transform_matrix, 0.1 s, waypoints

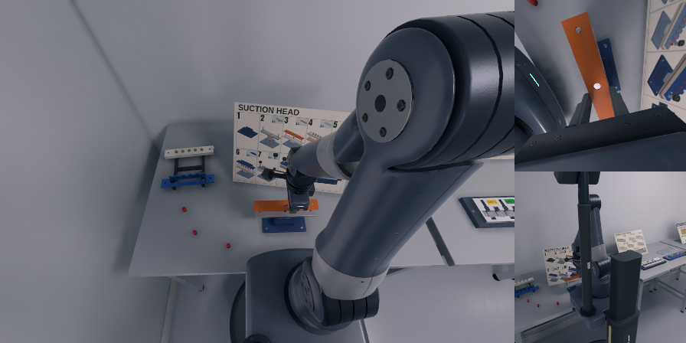R 306 33 122, 1 0 -100, 100 0 1, 35. Base. Head -2 56. Camera 11 151 744, 56 -2 -83, -3 -100 0
matrix: 0.000 1.000 0.008 0.306 1.000 0.000 0.000 0.033 0.000 0.008 -1.000 0.122; gripper: 0.035
base: 0.000 0.000 0.000
head: -0.034 0.978

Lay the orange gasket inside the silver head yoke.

matrix: -0.007 1.000 0.007 0.306 1.000 0.007 0.000 0.033 0.000 0.007 -1.000 0.118; gripper: 0.025
head: -0.028 0.971
